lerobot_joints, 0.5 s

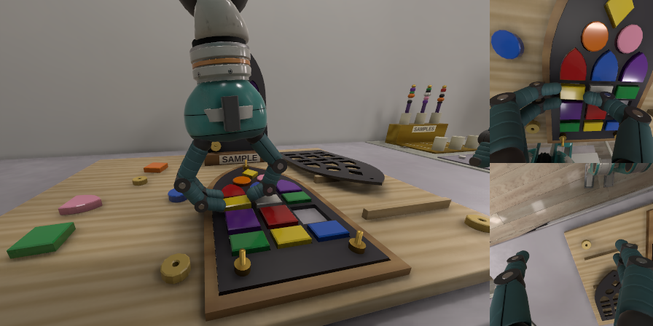R joints 135 100 -109 132 -76 78 145, 375 -299 931, 0 0 -100, 0 100 0, 126, tips 0 -75 146, 12 74 147, -12 74 147. L joints 129 47 -105 117 -82 58 18, 408 30 853, 3 -7 -100, 27 -96 8, 29, tips 0 25 130, 12 -21 131, -12 -21 131. Torso joints 407. Base. Camera 192 5 979, 95 5 -31, 6 -100 0
{"right_j1.pos": 135.1, "right_j2.pos": 99.7, "right_j3.pos": -108.6, "right_j4.pos": 131.8, "right_j5.pos": -76.3, "right_j6.pos": 77.8, "right_j7.pos": 144.8, "right_grip.pos": 100, "right_thumb_x.pos": 0.0, "right_thumb_y.pos": -74.9, "right_thumb_z.pos": 145.6, "right_index_x.pos": 11.5, "right_index_y.pos": 73.6, "right_index_z.pos": 146.7, "right_middle_x.pos": -11.5, "right_middle_y.pos": 73.6, "right_middle_z.pos": 146.7, "left_j1.pos": 129.3, "left_j2.pos": 47.5, "left_j3.pos": -104.9, "left_j4.pos": 117.3, "left_j5.pos": -82.4, "left_j6.pos": 58.2, "left_j7.pos": 17.9, "left_grip.pos": 23, "left_thumb_x.pos": 0.0, "left_thumb_y.pos": 24.7, "left_thumb_z.pos": 130.3, "left_index_x.pos": 11.5, "left_index_y.pos": -21.0, "left_index_z.pos": 130.8, "left_middle_x.pos": -11.5, "left_middle_y.pos": -21.1, "left_middle_z.pos": 131.0, "t1.pos": 407.4, "forward.pos": 0.0, "left.pos": 0.0, "turn_left.pos": 0.0}

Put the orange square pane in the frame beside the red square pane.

{"right_j1.pos": 135.0, "right_j2.pos": 99.6, "right_j3.pos": -108.6, "right_j4.pos": 131.8, "right_j5.pos": -76.3, "right_j6.pos": 77.8, "right_j7.pos": 144.8, "right_grip.pos": 100, "right_thumb_x.pos": 0.0, "right_thumb_y.pos": -74.9, "right_thumb_z.pos": 145.6, "right_index_x.pos": 11.5, "right_index_y.pos": 73.6, "right_index_z.pos": 146.8, "right_middle_x.pos": -11.5, "right_middle_y.pos": 73.6, "right_middle_z.pos": 146.8, "left_j1.pos": 131.0, "left_j2.pos": 49.8, "left_j3.pos": -103.1, "left_j4.pos": 117.1, "left_j5.pos": -79.0, "left_j6.pos": 60.8, "left_j7.pos": 14.9, "left_grip.pos": 31, "left_thumb_x.pos": 0.0, "left_thumb_y.pos": 29.8, "left_thumb_z.pos": 129.3, "left_index_x.pos": 11.5, "left_index_y.pos": -27.2, "left_index_z.pos": 130.7, "left_middle_x.pos": -11.5, "left_middle_y.pos": -27.3, "left_middle_z.pos": 131.0, "t1.pos": 407.4, "forward.pos": -0.1, "left.pos": -0.2, "turn_left.pos": 0.0}
